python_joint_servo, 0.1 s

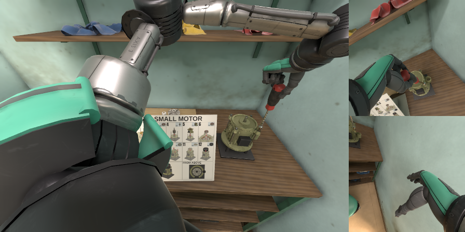R joints 113 105 -59 127 -72 100 -161, 259 -378 481, 0 0 -100, 99 14 0, 96, tips 15 -12 123, 21 106 124, 4 106 125, -13 107 122, -28 104 102. L joints 129 37 -118 101 76 -90 119, 540 195 387, 24 -5 -97, -54 -84 -9, 14, tips 15 -26 124, 15 -66 125, 7 -45 63, -10 -43 56, -22 -42 51. Torso joints 415. Base. Head 57 39. Camera 50 70 586, 42 65 -63, 84 -55 -1
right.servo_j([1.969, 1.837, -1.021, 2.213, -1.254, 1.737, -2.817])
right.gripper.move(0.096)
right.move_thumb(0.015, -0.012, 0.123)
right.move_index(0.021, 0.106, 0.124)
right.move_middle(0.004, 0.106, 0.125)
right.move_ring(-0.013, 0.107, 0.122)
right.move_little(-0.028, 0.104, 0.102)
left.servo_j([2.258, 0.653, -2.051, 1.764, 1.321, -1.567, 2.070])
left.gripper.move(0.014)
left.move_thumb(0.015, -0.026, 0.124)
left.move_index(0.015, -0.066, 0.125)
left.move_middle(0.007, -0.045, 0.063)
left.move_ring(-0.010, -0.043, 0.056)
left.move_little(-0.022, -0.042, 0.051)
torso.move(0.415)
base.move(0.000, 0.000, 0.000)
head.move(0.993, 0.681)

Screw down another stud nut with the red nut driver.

right.servo_j([1.968, 1.838, -1.023, 2.213, -1.255, 1.735, -2.818])
left.servo_j([2.284, 0.843, -2.062, 1.904, 1.219, -1.275, 1.642])
left.gripper.move(0.000)
left.move_thumb(0.019, -0.064, 0.107)
left.move_index(0.022, -0.029, 0.107)
head.move(0.992, 0.681)
